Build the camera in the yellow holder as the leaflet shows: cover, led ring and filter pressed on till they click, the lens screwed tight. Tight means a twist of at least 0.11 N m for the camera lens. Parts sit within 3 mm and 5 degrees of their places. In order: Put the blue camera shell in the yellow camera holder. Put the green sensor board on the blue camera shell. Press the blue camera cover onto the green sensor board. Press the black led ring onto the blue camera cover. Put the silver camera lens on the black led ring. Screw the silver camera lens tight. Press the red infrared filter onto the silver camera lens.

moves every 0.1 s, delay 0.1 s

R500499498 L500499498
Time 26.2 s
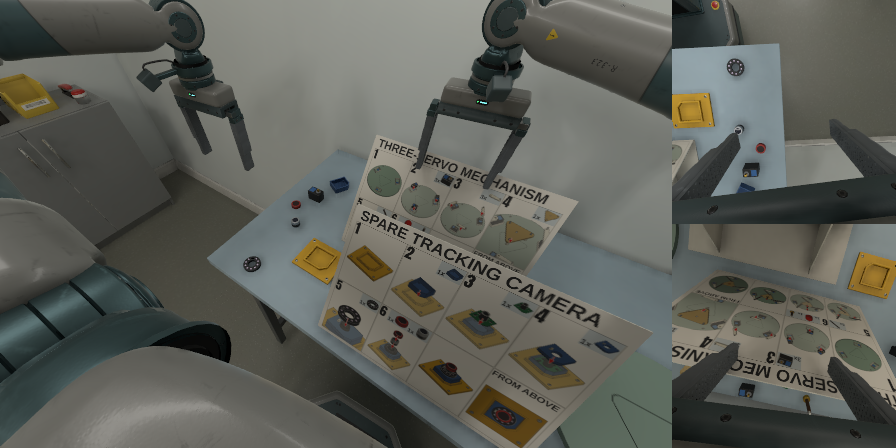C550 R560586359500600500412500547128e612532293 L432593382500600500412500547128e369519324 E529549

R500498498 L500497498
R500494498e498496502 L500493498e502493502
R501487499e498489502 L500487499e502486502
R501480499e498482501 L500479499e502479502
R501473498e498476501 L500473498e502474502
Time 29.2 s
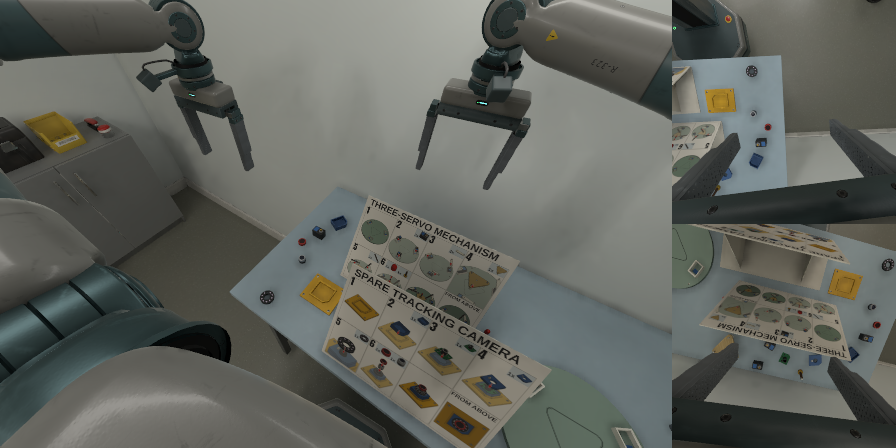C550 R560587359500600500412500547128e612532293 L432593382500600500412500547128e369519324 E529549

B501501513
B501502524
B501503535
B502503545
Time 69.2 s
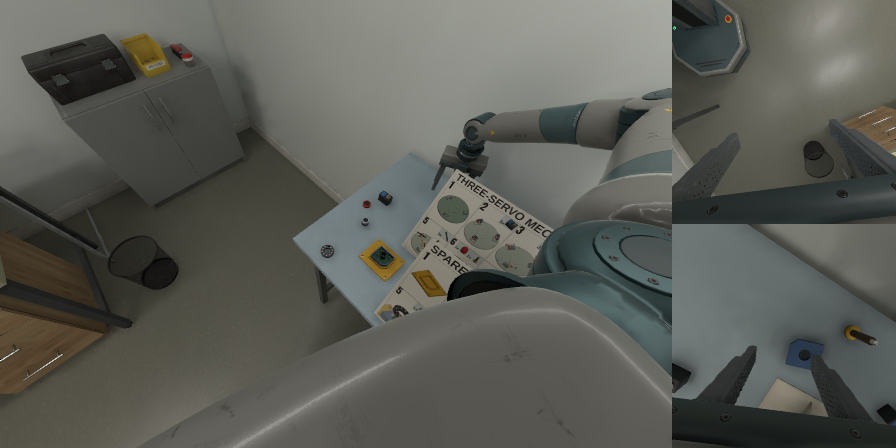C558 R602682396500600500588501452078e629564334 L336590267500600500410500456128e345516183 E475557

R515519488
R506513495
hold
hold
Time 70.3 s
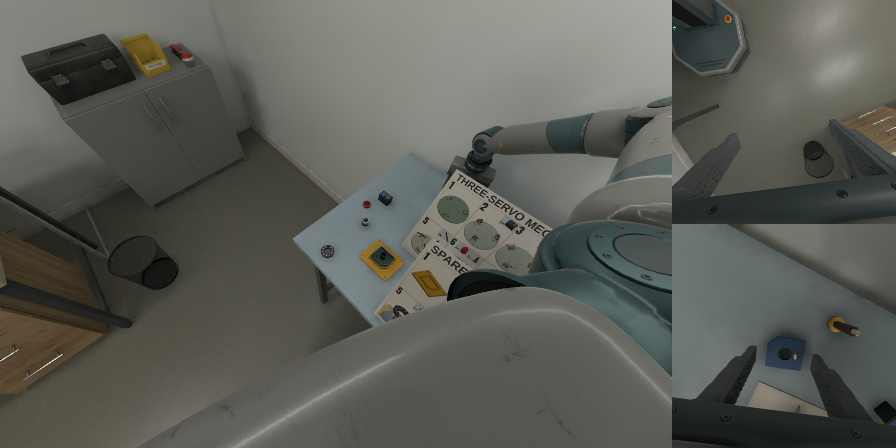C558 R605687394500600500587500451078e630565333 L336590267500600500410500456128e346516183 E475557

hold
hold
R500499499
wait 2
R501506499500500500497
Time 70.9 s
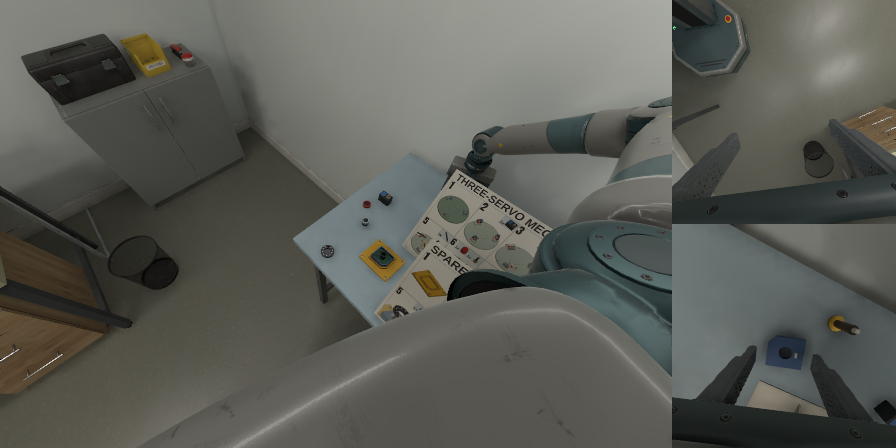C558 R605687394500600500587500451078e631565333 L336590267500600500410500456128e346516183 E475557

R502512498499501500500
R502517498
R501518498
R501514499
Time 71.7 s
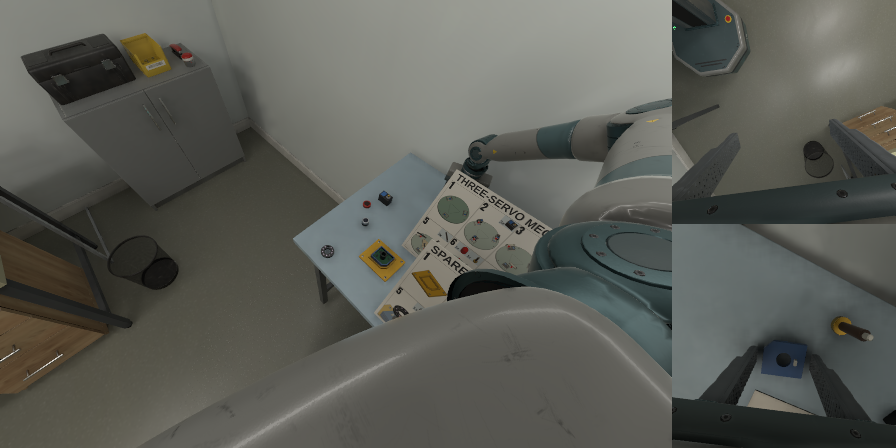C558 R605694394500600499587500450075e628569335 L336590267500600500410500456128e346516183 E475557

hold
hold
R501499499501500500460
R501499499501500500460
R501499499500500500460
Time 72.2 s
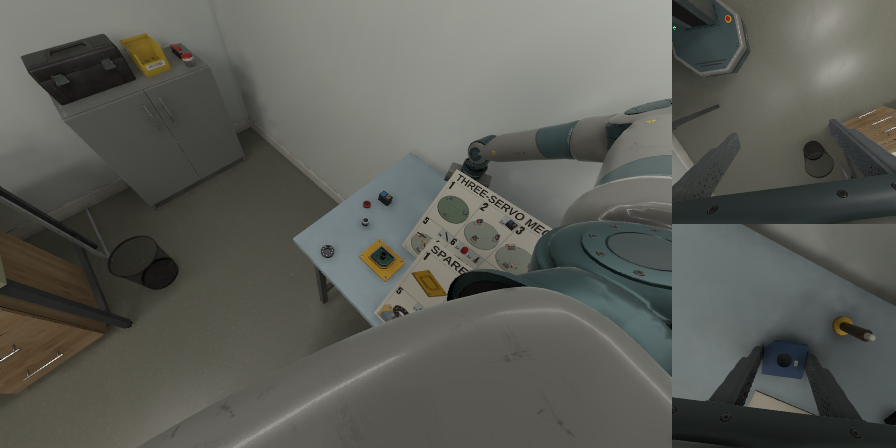C558 R605694394500600500587500450057e628569335 L336590267500600500410500456128e346516183 E475557

R500499499500500500490
R499493499500500500490
R498482499500499500490
R490467500500493500500
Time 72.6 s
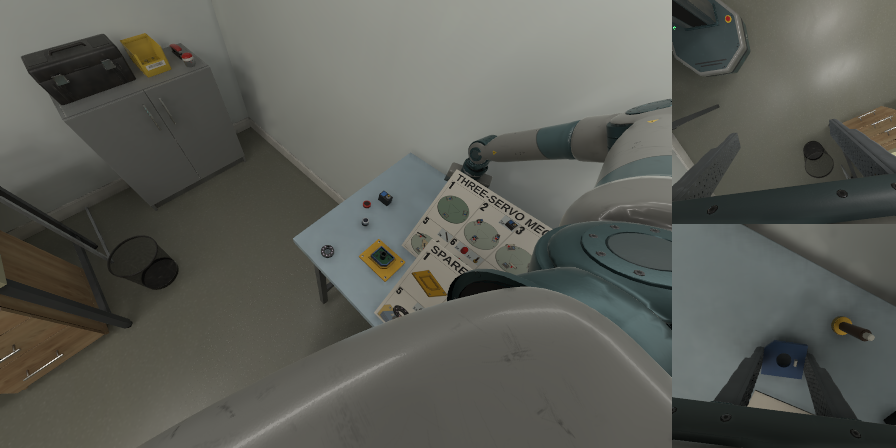C558 R605692394500600500587500450057e628568335 L336590267500600500410500456128e346516183 E475557

R475453501500485500500
R458451502500472500500
R442459503500459500500
R433472504500448500500
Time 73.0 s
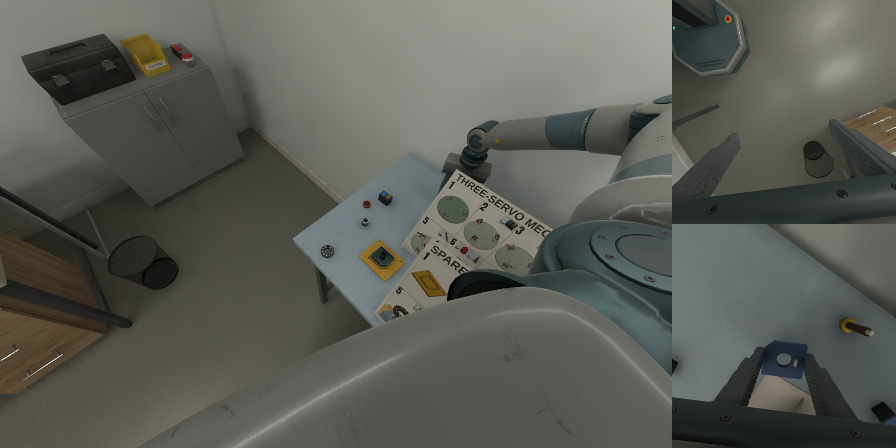C558 R593678395500600500598500478057e630563334 L336590267500600500410500456128e345516183 E475557

R428484505500442500500e474501526
R428492504500440500500e468502531
R428496502500439500500e464505532
R429498497500439500500e464506530
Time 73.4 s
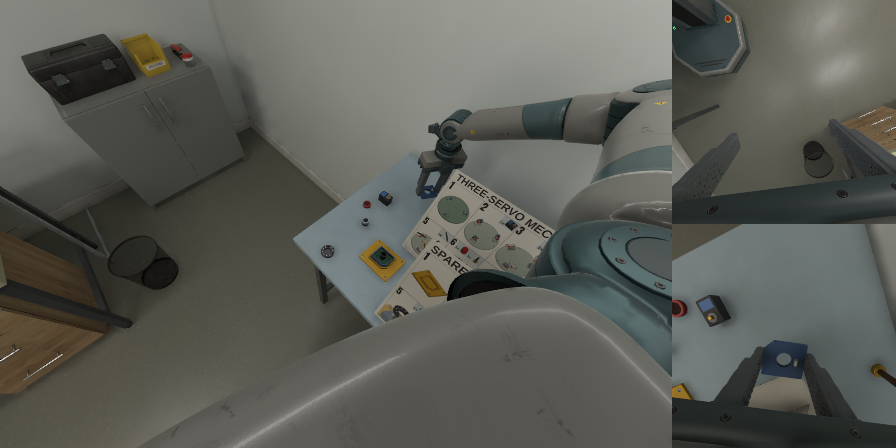C558 R573676396500600500594500533057e622563342 L336590267500600500410500456128e346516183 E475557

R430499489500439500500e466506526
R435499477500439500500e470505522
R441499464500439501500e479503515
R452499451500439501500e485503510
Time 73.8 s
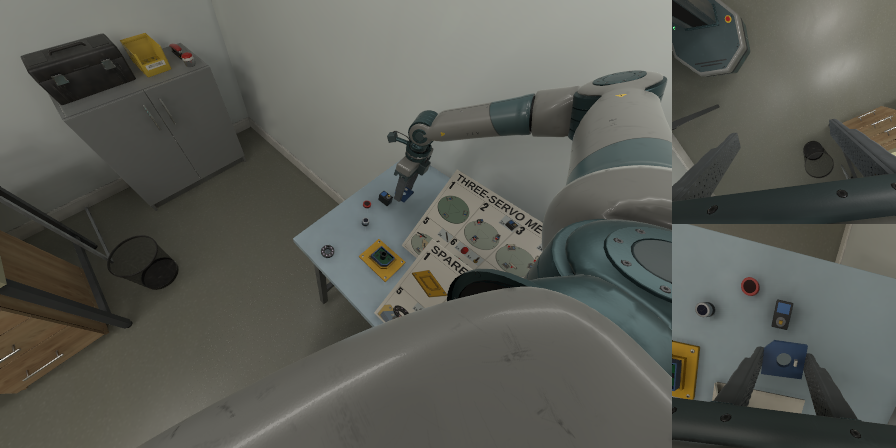C558 R551676389500600500547499588057e613565348 L336591267500600500410500456128e346516182 E475557

R463499440499439501500e494501504
R473499434499439500500e499500501
R481499430499439500500e501501499
R485500427499440500500e501501499
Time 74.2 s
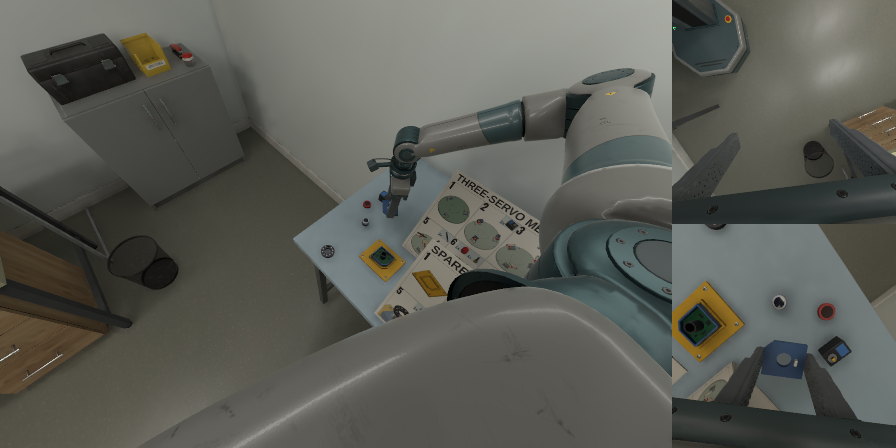C558 R542676372500600501492499600057e612565349 L336590267500600500410500456128e346516182 E475557

R487501423499443500500e500502500
R488505423499451501500
R489510427499463501500
R491515441499477500500
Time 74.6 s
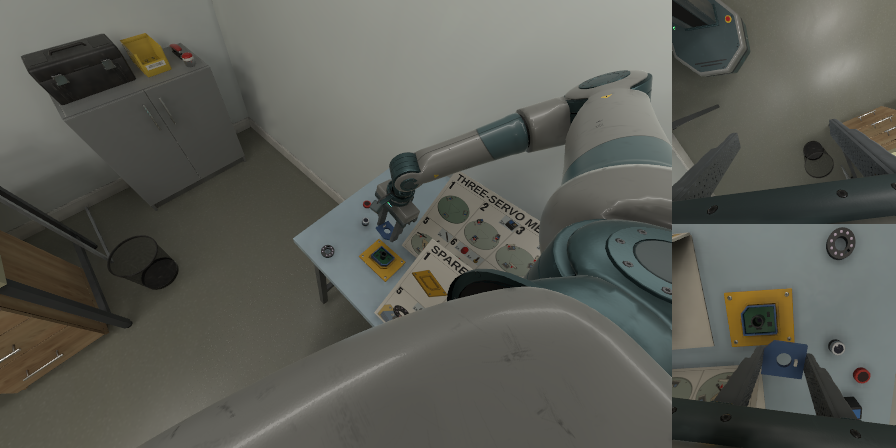C558 R538677347500600500438500578057e612567349 L336590267500600500410500456128e346516183 E475557

R494519460499488500500
R497518478
R499513490
hold
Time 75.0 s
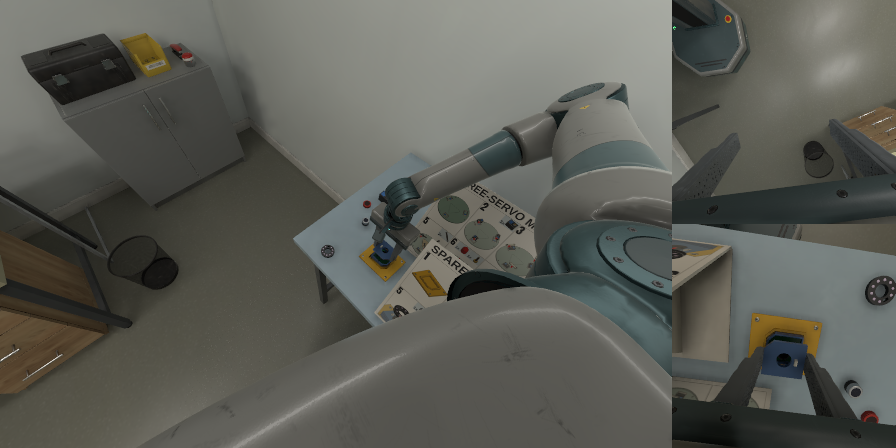C558 R537682339500600500432500574057e609572350 L336590267500600500410500456128e346516183 E475557

hold
hold
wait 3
R502500500
hold
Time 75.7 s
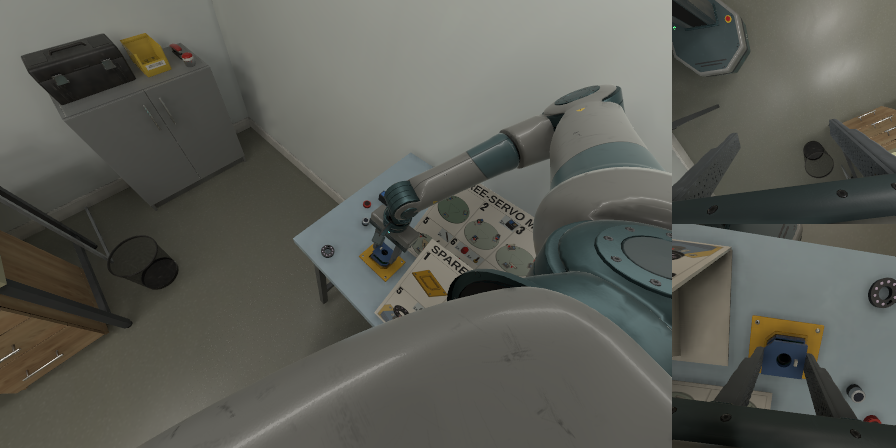C558 R537683339500600500432500574057e609572350 L336590267500600500410500456128e346516183 E475557

hold
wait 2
R500500500
R499501500501499500500
R499504500
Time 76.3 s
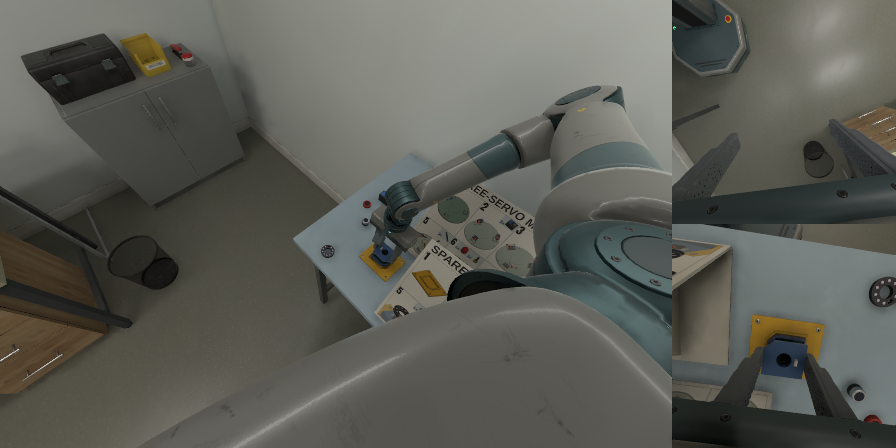C558 R537683339500600500432500574057e609572350 L336590267500600500410500456128e346516183 E475557

R500506500
R501505499500500500500
R501503499
hold
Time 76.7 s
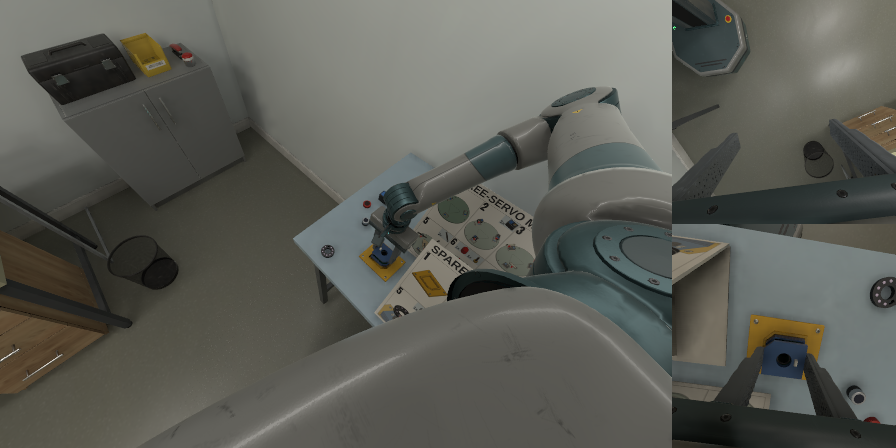C558 R537685339500600500432500573057e609573350 L336590267500600500410500456128e346516183 E475557

hold
hold
R501504500
R501509500
R501512500
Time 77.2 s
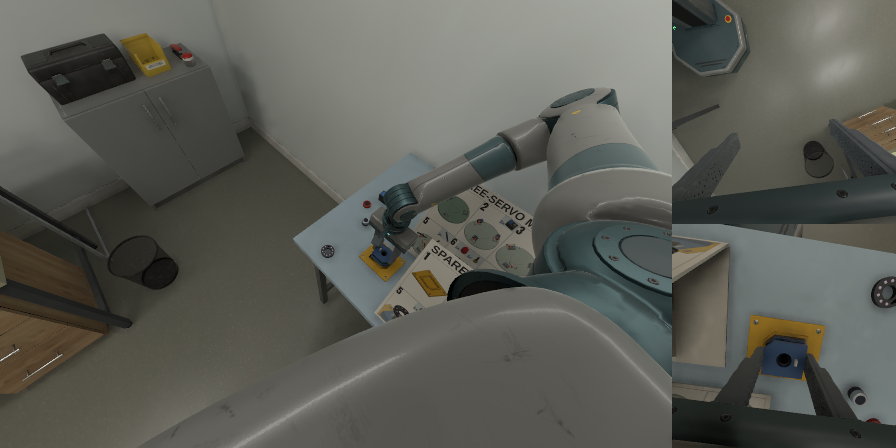C558 R537686339500600500432500573057e608574350 L336590267500600500410500456128e346516183 E475557

R501512499
R500511499
R501510499
R501511499
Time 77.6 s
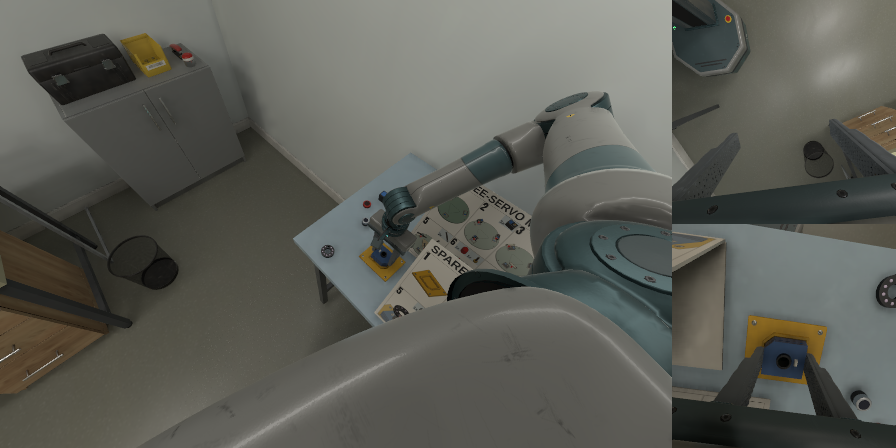C558 R537689340500600500432500573057e607575350 L336591267500600500410500456128e346516183 E475557

R501510499
R501505499e496501502
R501501499
R501500499
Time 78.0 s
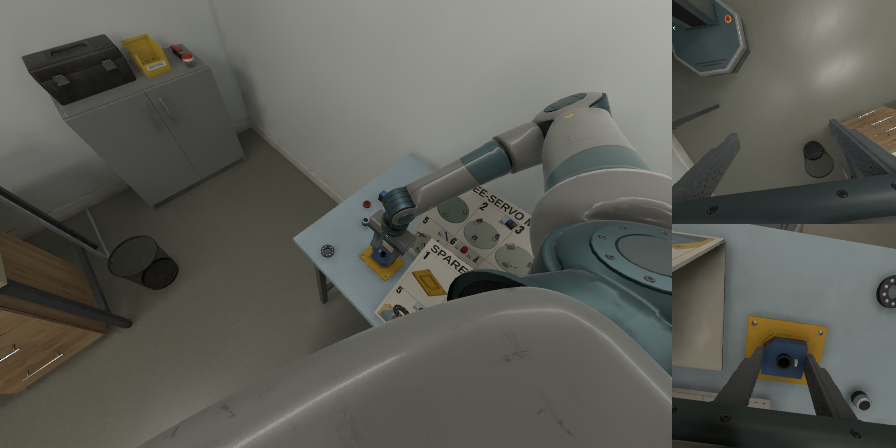C558 R537689340500600500432500573057e607575351 L336591268500600500410500456128e346516184 E475557

hold
hold
hold
hold
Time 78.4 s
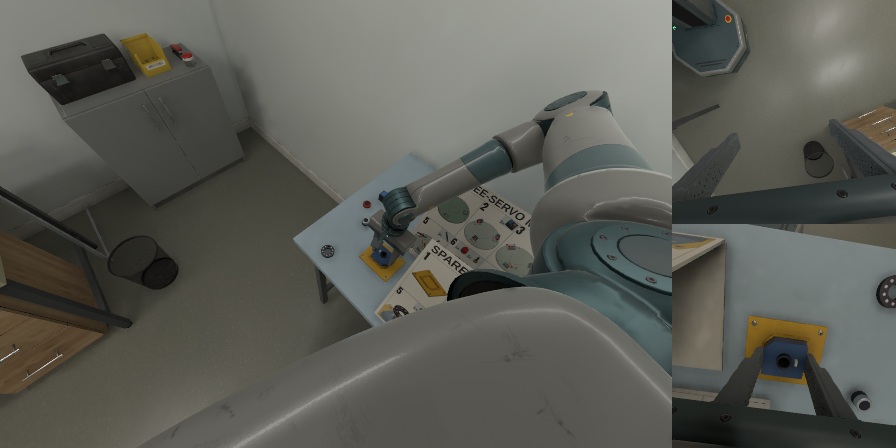C558 R537689339500600500432500573057e607575350 L336590267500600500410500456128e346516183 E475557

hold
R501500499500500500513
hold
hold
hold
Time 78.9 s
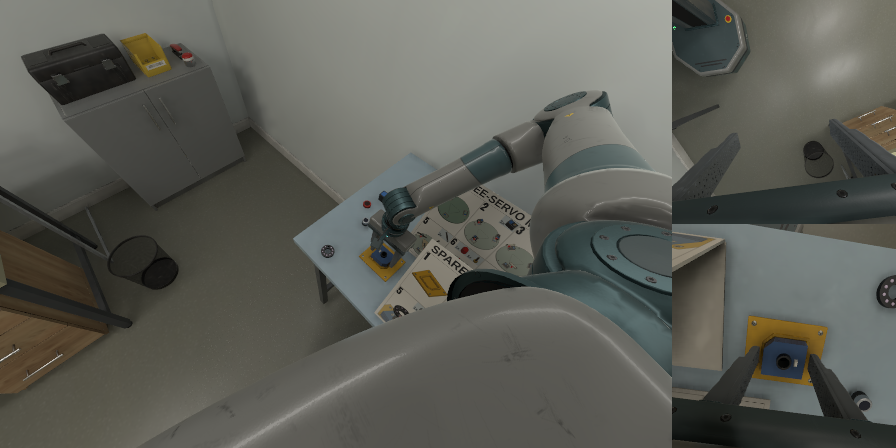C558 R537689339500600500432500573070e607575350 L336591267500600500410500456128e346516183 E475557

R501498499
R500490500
R496481500
R478474503
R458473506
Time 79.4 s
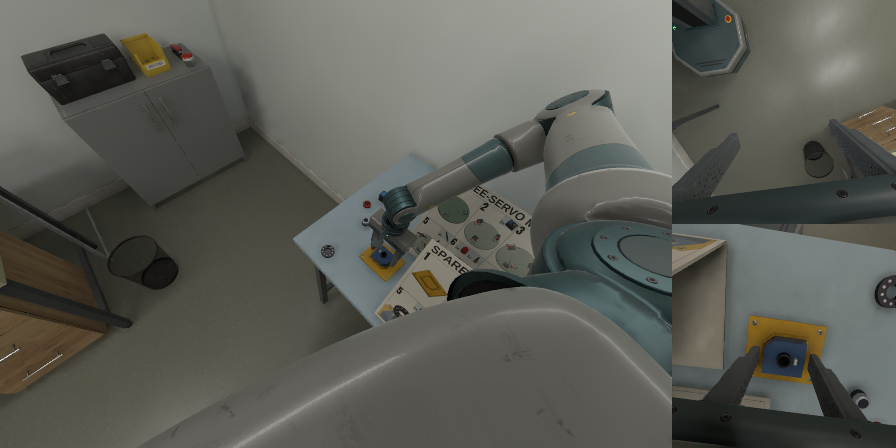C558 R536686339500600500432500573070e607573351 L336590267500600500410500456128e346516183 E475557

R437479510e444500530
R425487512e429504533
R420495513
R420500512
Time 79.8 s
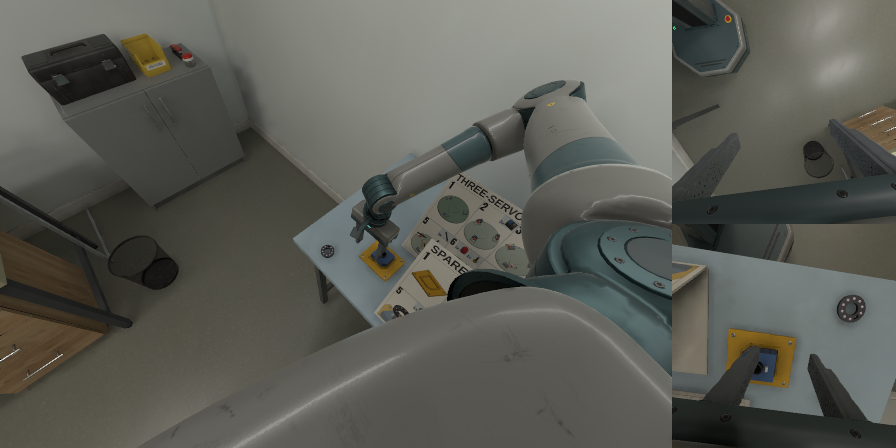C558 R515680343500600500432500573070e589574360 L336590267500600500410500456128e346516183 E475557

R428507510
R439512508
R458518505
R476519503
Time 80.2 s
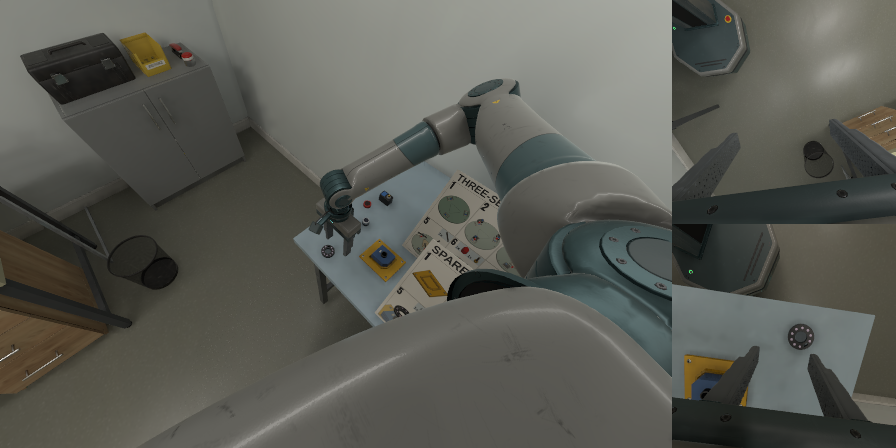C558 R495683346501600500432501573070e569579364 L336590267500600500410500456128e346516182 E475557

R491515501
hold
hold
hold
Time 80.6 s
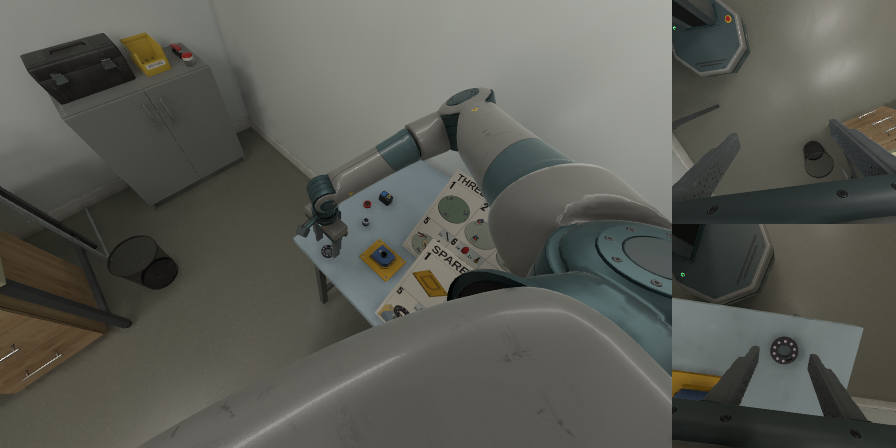C558 R492687346501600500432500573070e566581363 L336590267500600500410500456128e346516182 E475557

hold
R501507500500500501491
R501514501e495507498
R501520501e494509498
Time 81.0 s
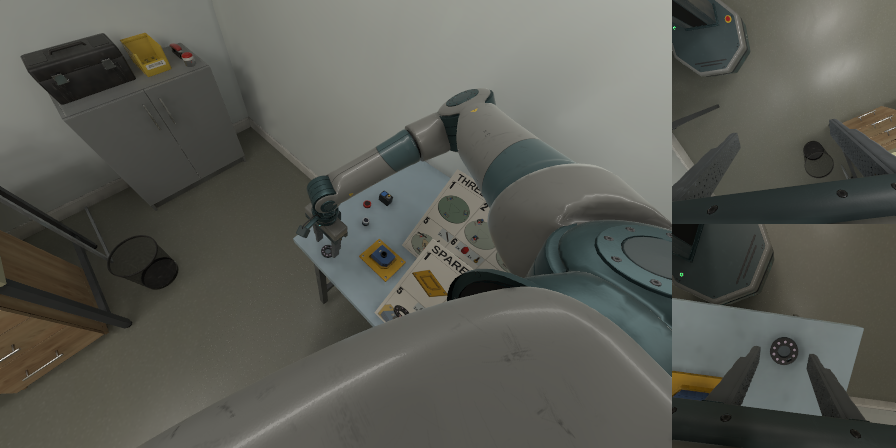C558 R492687346500600500432500573061e566582363 L336590267500600500410500456128e346516183 E475557

R501521500
R501518500
R501513499
hold
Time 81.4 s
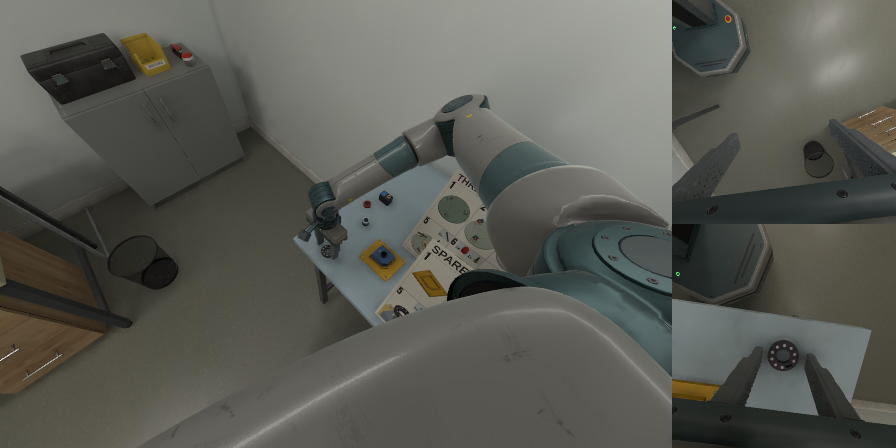C558 R492694346500600500432500573061e565585362 L336590267500600500410500456128e346516182 E475557

hold
hold
hold
R501500500500500500460
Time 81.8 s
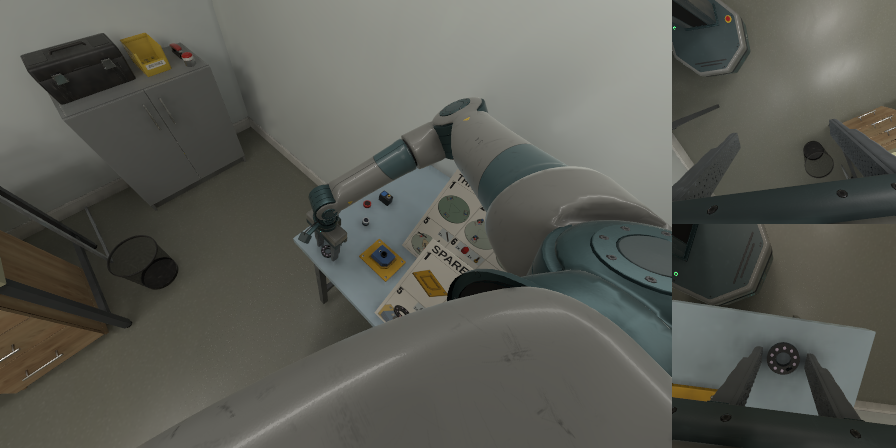C558 R492695346500600500432500573061e565586362 L336590267500600500410500456128e346516182 E475557

R501500500500500500460
R501500499500500500460
R501499499500500500490
R502498499500500500490
R502488499500499500490
R505475499500497500500
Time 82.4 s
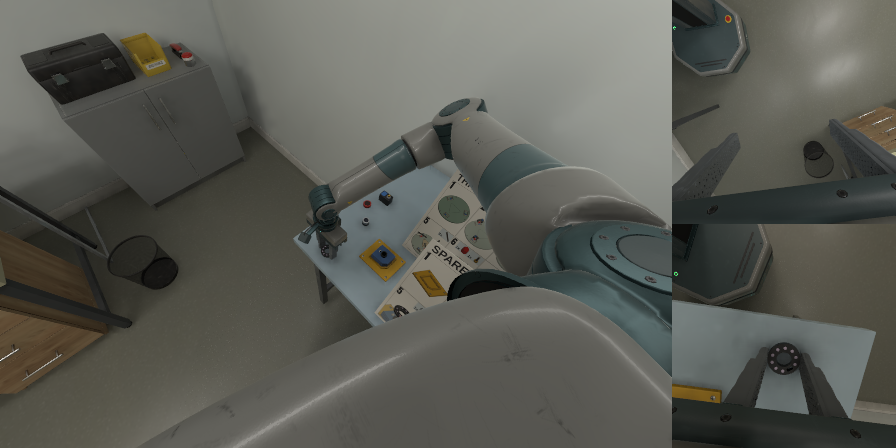C558 R492694346500600500432500573045e565585362 L336590267500600500410500456128e346516182 E475557

R516458497500487500500
R532447495500475500500
R553450491500463500500
R571461488500455499500e562455495
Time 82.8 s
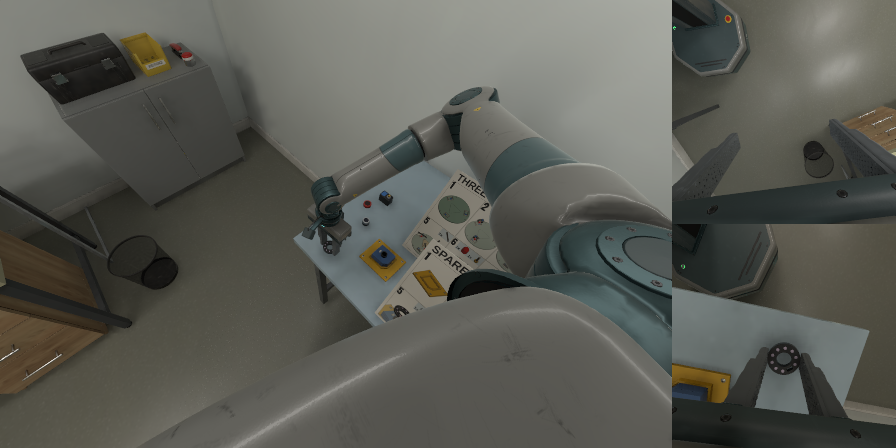C558 R497683345500600500422499562045e574575364 L336590267501600500410500456128e347516182 E475557

R583478485500451499500e570464486
R588492484499451499500
R583504484499458499500e574489470
R572512486499467499500e564498469
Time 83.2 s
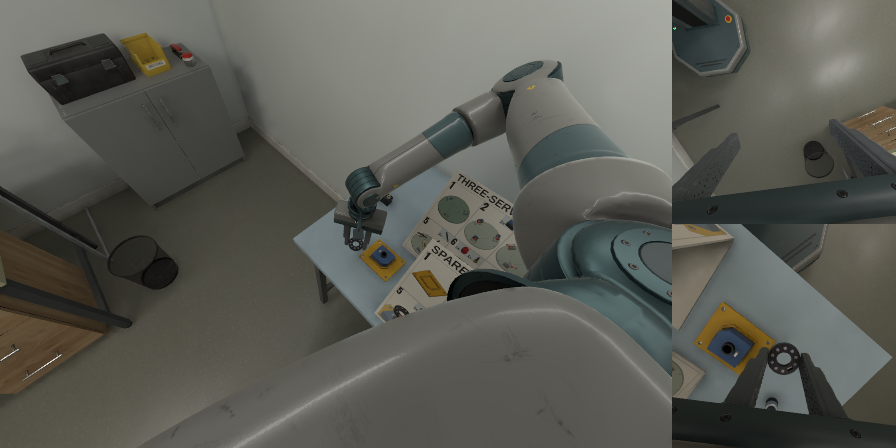C558 R521676342500600501401499517045e596566358 L336590267500600500410500456128e346516182 E475557

R551518490500479499500
R531520494
R514516497500495500500
hold
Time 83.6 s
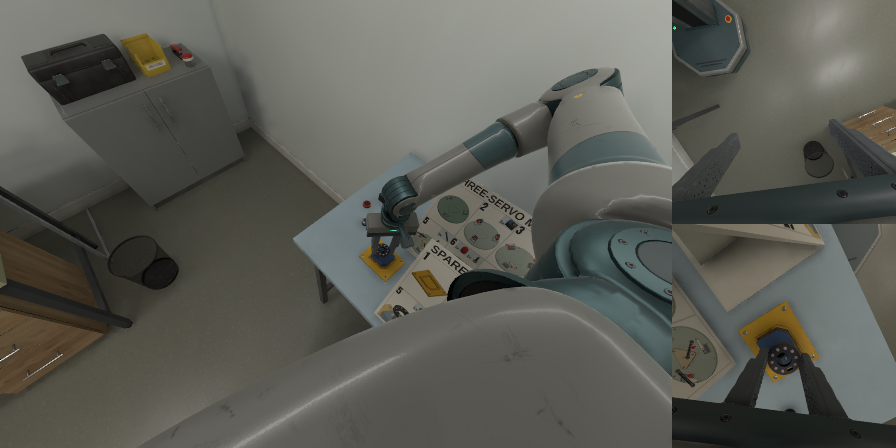C558 R537682339500600500400500493045e606568352 L336590267500600500410500456128e346516183 E475557

hold
hold
hold
hold
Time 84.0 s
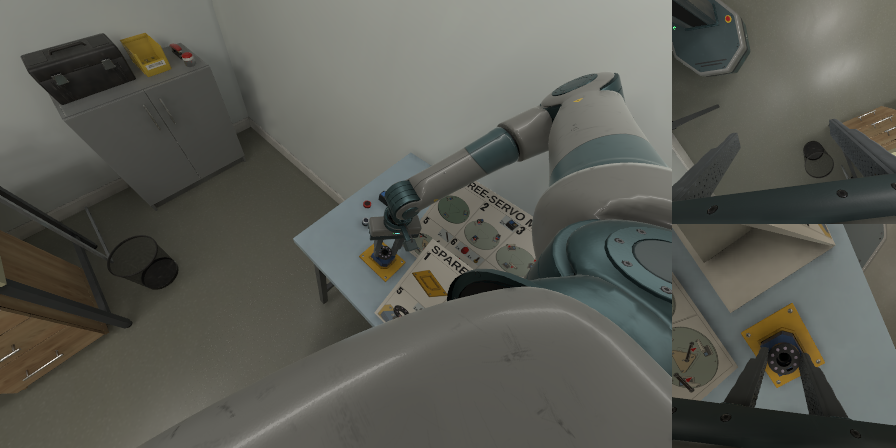C558 R537683339500600500400500492045e607568352 L336590267500600500410500456128e346516183 E475557

hold
R500500500
R500502500
R500504500
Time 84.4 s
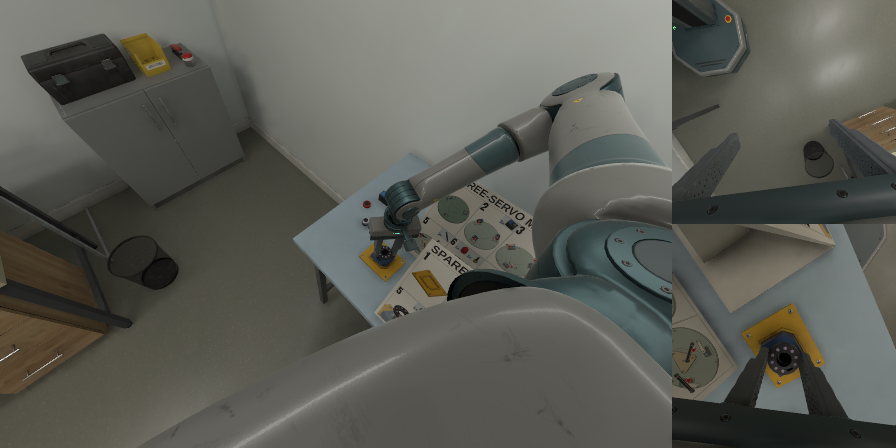C558 R537683339500600500400500492045e607569352 L336590267500600500410500456128e346516183 E475557

R501506499
R501505499
hold
hold
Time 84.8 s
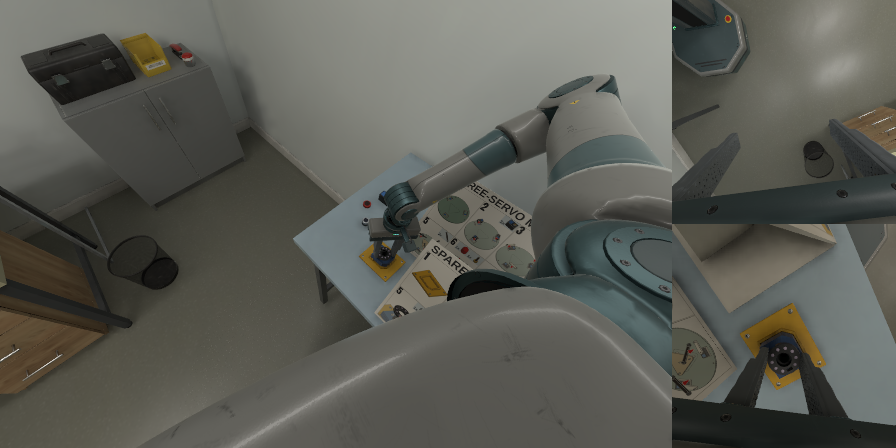C558 R537685339500600500400500492045e606570352 L336590267500600500410500456128e346516183 E475557

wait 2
R501504499
R501508499
R501511499
R501511500
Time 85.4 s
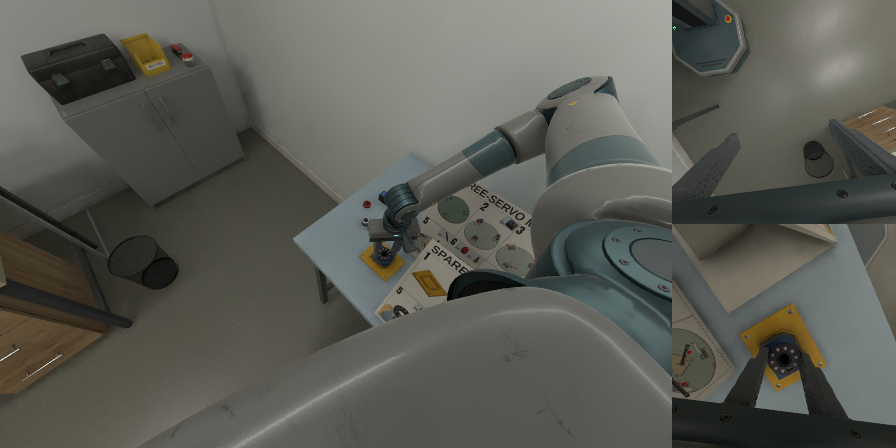C558 R537686339500600500400500492045e606570352 L336590267500600500410500456128e346516183 E475557

R501511500
R501510500500501500500
R501505499
R501501499
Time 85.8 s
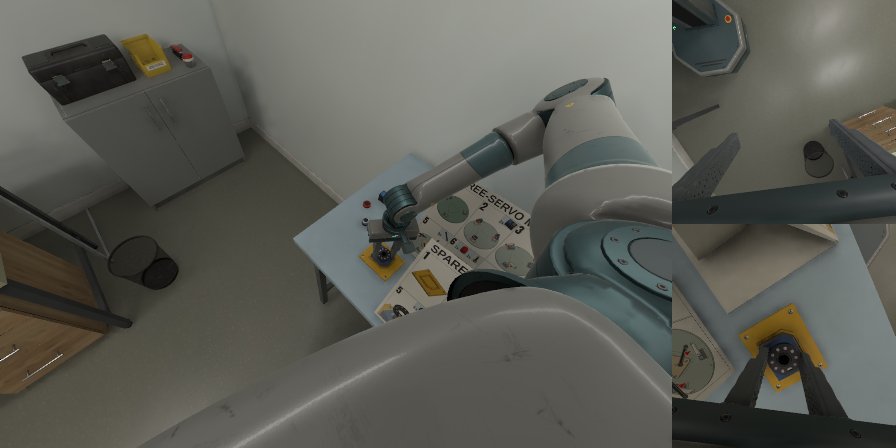C558 R537686340500600500400500493045e606571353 L336591268500600500410500456128e346516184 E475557

hold
R501500499
hold
hold
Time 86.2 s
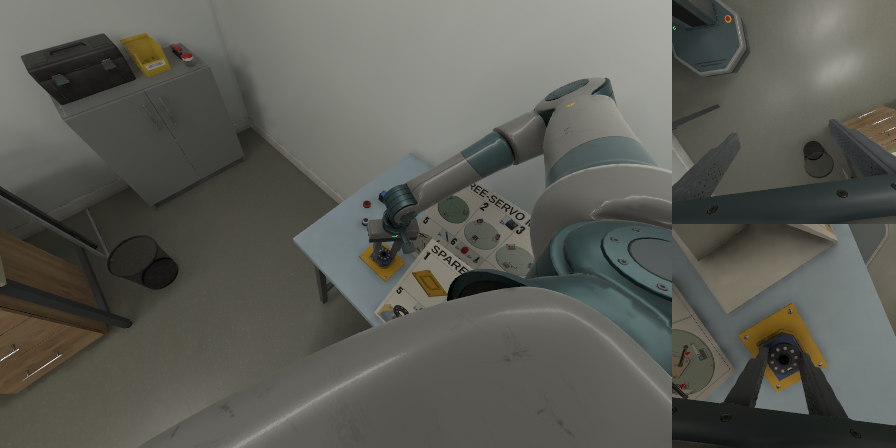C558 R537686339500600500400500493045e606571352 L336590267500600500410500456128e346516183 E475557

hold
hold
R501501500500500500514
hold
hold
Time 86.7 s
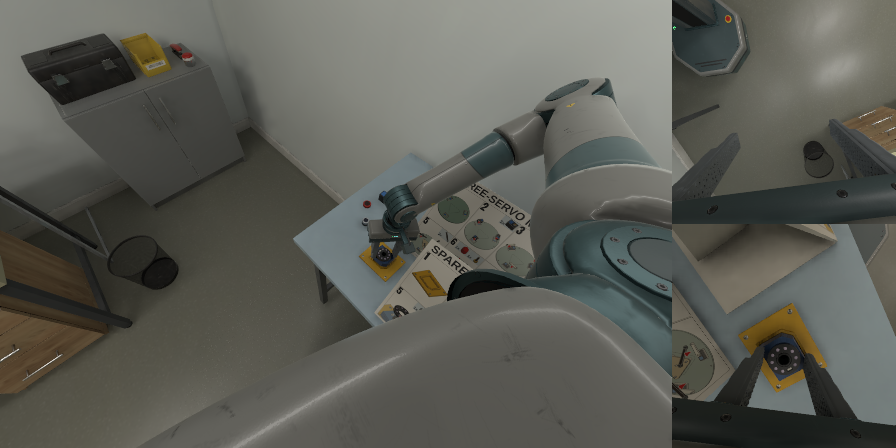C558 R537686339500600500400500493059e606571352 L336590267500600500410500456128e346516183 E475557

R501499499
R500494501
R499486504
R494480518e498484505
R487478539e491479510
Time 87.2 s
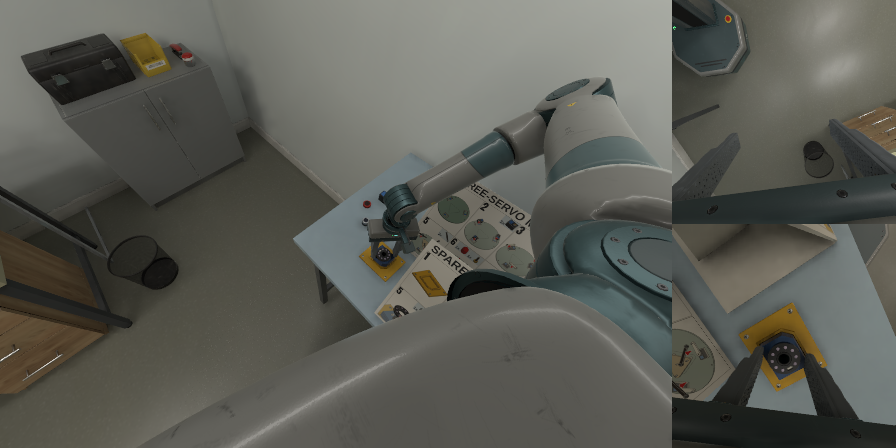C558 R537685340500600500400500493059e606569352 L336590267500600500410500456128e346516183 E475557

R480483559e481480515
R476490574e472484518
R475499575e468492518
R477507569e465499517
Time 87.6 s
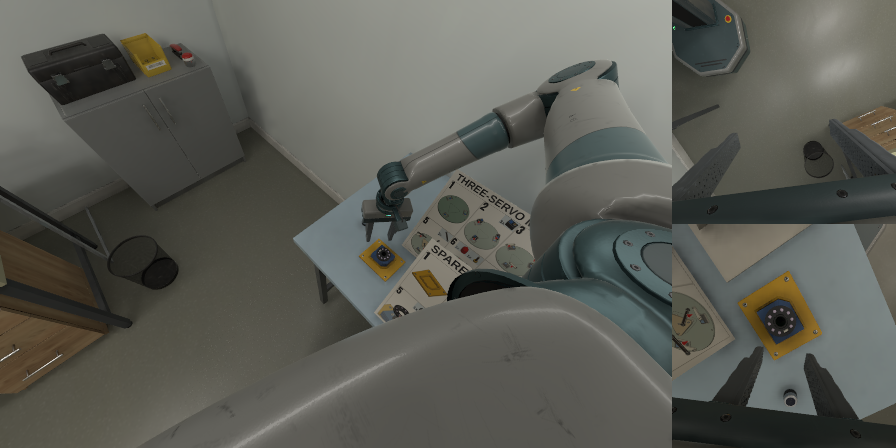C558 R531680357500600500400500493059e599564357 L336590267500600500410500456128e346516183 E475557

R483515553e470506513
R489519534e476510509
R495518517e484511505
Re492508502
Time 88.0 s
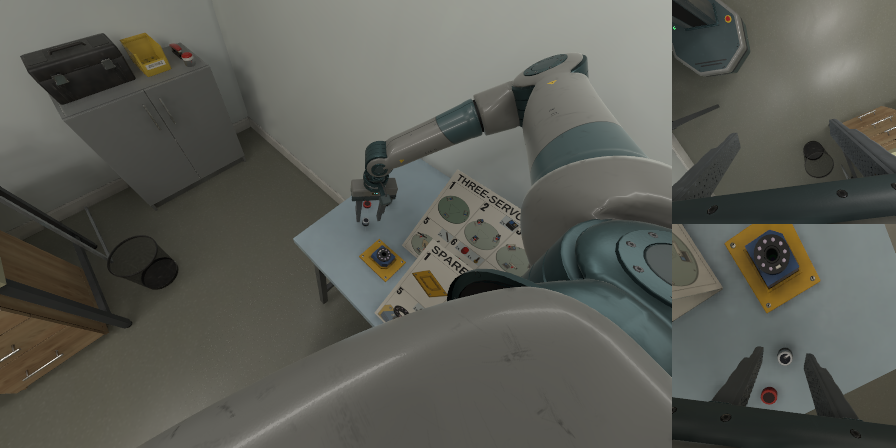C558 R526684373500600499400500493059e592566360 L336591267500600500410500456128e346516182 E475557

hold
hold
hold
R501506499500500500481
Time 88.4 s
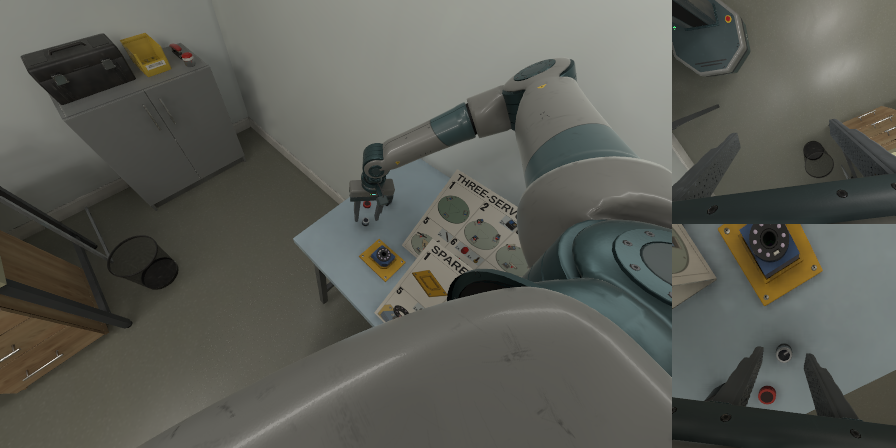C558 R525687374500600500400500493059e591567360 L336590267500600500410500456128e346516182 E475557

R501512499
R501517499
R501517499
R501514499
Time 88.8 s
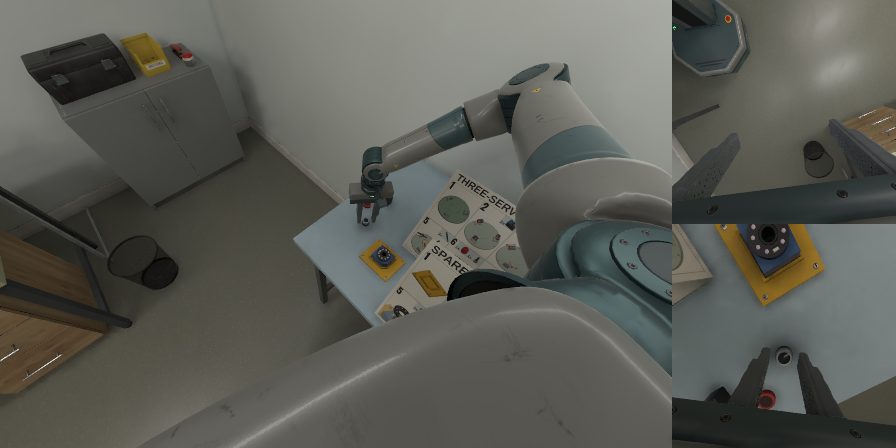C558 R525691374500600500400500493040e590569360 L336590267500600500410500456128e346516182 E475557

R501510500
R501506499
hold
hold
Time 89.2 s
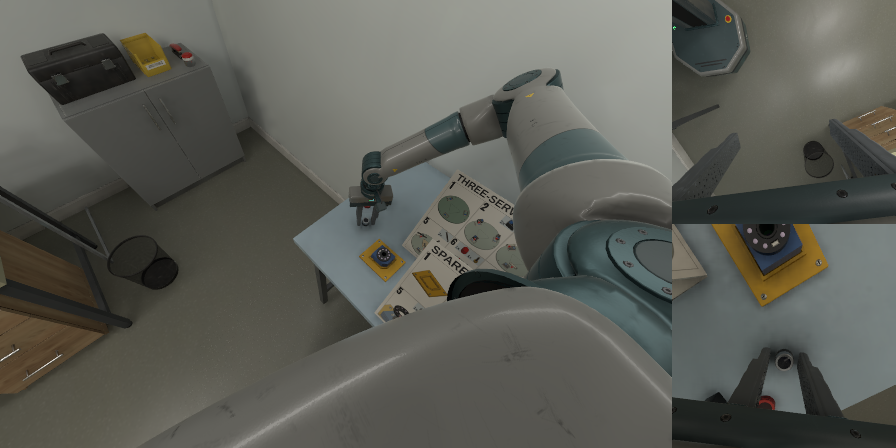C558 R525694374500600500400500493040e589571360 L336590267500600500410500456128e346516182 E475557

hold
R501500500501500500460
hold
hold
hold
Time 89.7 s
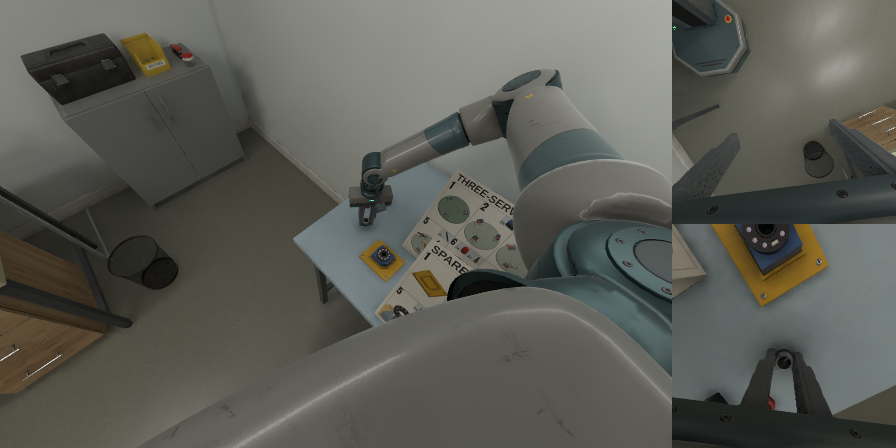C558 R525694374500600501400500493023e589571360 L336590267500600500410500456128e346516182 E475557

R501498499
R501490499
R501479497500499501500
R503461490500498501500e514475499
R508449479500497500500e524470495
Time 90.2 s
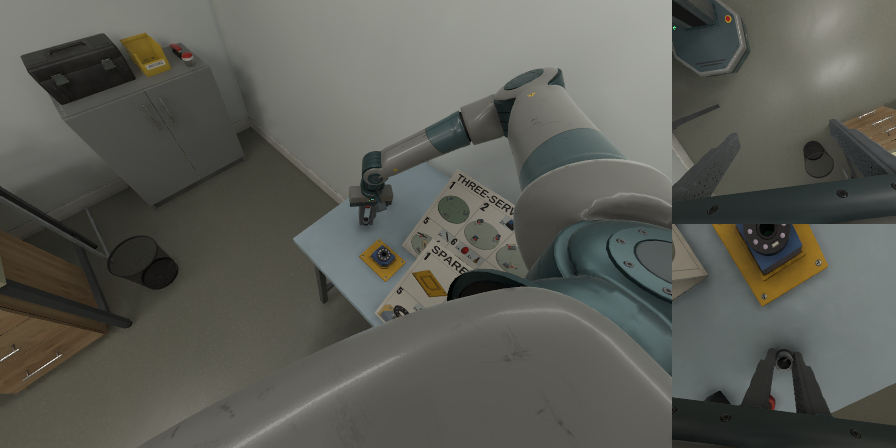C558 R525689373500600501400500492023e591568360 L336590267500600500410500456128e346516182 E475557

R514449462500495500500e530471491
R520458445499494499500e533480487
R524475432499493500500e533491484
R525490427499493500500e529501484
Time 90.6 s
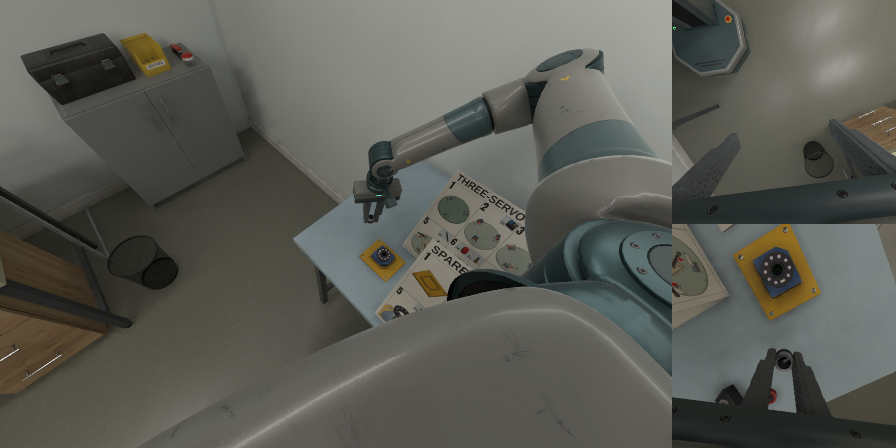C558 R530675360500600501401500487023e601561356 L336590267500600500410500456128e346516182 E475557

R523504432499494500500e524512485
R519513443e519523485
R514519460e512526488
R508519477e505521493
